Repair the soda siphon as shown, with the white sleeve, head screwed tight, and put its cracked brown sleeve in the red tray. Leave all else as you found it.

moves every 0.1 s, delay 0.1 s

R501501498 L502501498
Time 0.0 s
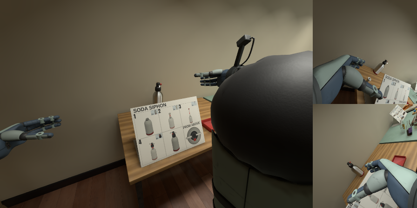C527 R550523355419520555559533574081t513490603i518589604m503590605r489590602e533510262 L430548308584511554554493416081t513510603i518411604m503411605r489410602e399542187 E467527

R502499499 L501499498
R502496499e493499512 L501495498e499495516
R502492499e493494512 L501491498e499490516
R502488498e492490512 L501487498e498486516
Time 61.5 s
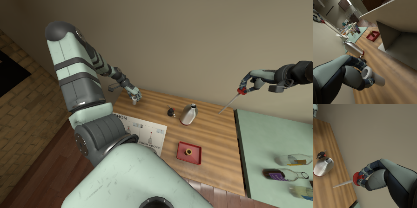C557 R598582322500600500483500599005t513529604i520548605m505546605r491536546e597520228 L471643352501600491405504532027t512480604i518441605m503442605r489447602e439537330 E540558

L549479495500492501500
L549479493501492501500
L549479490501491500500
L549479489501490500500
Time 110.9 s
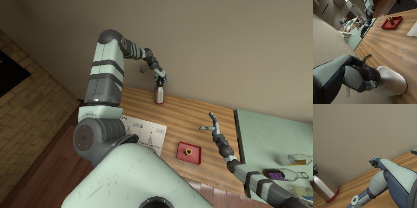C557 R582655319426517565566500575081t513470590i518608591m503609592r490609589e612604220 L511633382499600500407499536043t514490605i518436605m503434605r490439602e467547340 E540558

hold
L500497498
L500496498
R501499498
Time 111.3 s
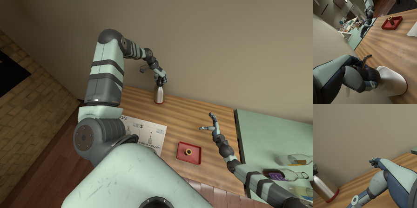C557 R582655318426517565566500575081t513470590i518608591m503609592r490609589e612604220 L511633382499600500407499536043t513490604i518436605m503433605r490439602e467546339 E540558

hold
hold
L500497498t500468492i499518496m500510498r500504499
L500501498500499500500t500486498i500508499m500504499r500502500
L500502498t500501500i500499500m501500500r501500500
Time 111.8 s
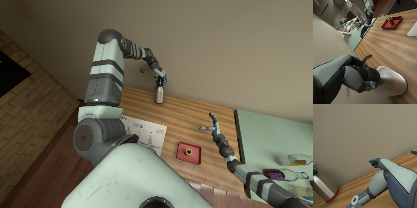C557 R582655318426517565566500575081t513470590i518608591m503609592r490609589e612604220 L511633382499600500407499536043t512490604i518436605m503433605r489438602e467547339 E540558

L500501498500500500500m500499500r500499500
L500501499m500499500
Lt499499500i500499500m500498500r500498500
Lt499500500i500498500m500497500r500497500
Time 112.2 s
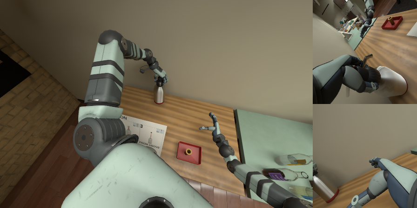C557 R582655319426517565566500575081t513470590i518608591m503609592r490609589e612604220 L511634382499600500407499536048t514494604i518434605m503432605r490438602e467547340 E540558

L500498498t499504500i500494500m500494500r500492500
L500488498t499506500i500491500m500492500r500489500
L500477498t499508500i500490500m500490500r500488500
L500466498501500500500t500507500i500490500m500489500r500488500
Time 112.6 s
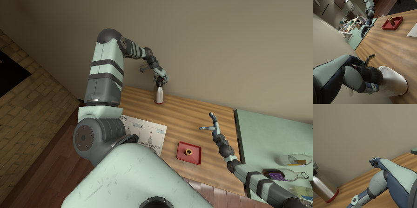C557 R582655318426517565566500575081t513470590i518608591m503609592r490609589e612604220 L511631382500600500407499536060t513499605i518427606m503425606r490428602e467546339 E540558

L501459495502499499500t500507500i500490500m500489500r500490500
L508459485507497496500t500506500m500490500r500491500
L515464473511494492500t500504499i500495499m500495499r500493500
L521471464512493490500
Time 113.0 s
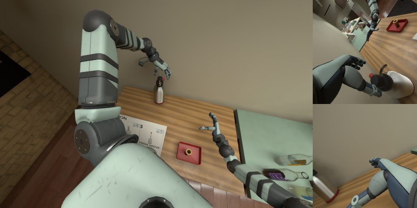C557 R582655318426517565566500575081t513470590i518608591m503609592r490609589e612604220 L513615379504600507406501533081t513507604i518415606m503412606r490415602e465533333 E540558

R500499498 L524478461512493490500t500501500m500501500
L521485462511494490500
L517489466509494491500
L511492474506496493500
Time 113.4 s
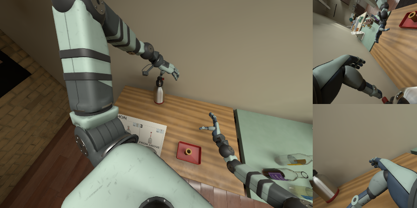C557 R582655319426517565566500575081t513470590i518608591m503609592r490609589e612604221 L523606364517595525404510524081t512509604i518413605m503412605r490412602e465516321 E540558

L507494481504497495500
L503497489
L501499495501500499500
hold
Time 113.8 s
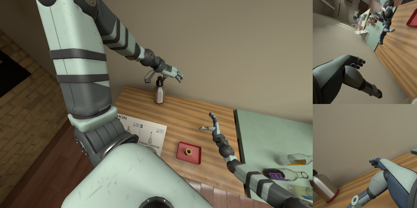C557 R582655319426517565566500575081t513470590i518608591m503609592r490609589e612604220 L526604358521593531403515521081t512509604i518413605m503412605r490412602e465512315 E540558

hold
hold
hold
hold
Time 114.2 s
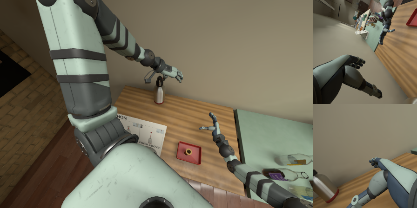C557 R582655319426517565566500575081t513470590i518608591m503609592r490609589e612604220 L527605358521593531404515522081t512509604i518413605m503412605r490412602e465512315 E540558

hold
hold
hold
hold
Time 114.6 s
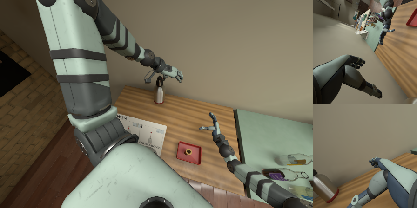C557 R582655319426517565566500575081t513470590i518608591m503609592r490609589e612604220 L526605358521593531404515522081t512509604i518413605m503412605r490412602e465512315 E540558

hold
hold
hold
hold
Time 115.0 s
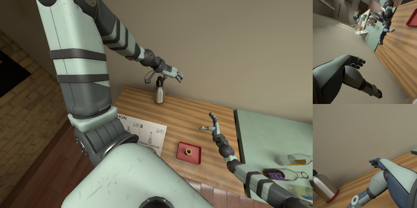C557 R582655319426517565566500575081t513470590i518608591m503609592r490609589e612604220 L526605358521593531404515522081t512509604i518413605m503412605r490412602e465512315 E540558

done
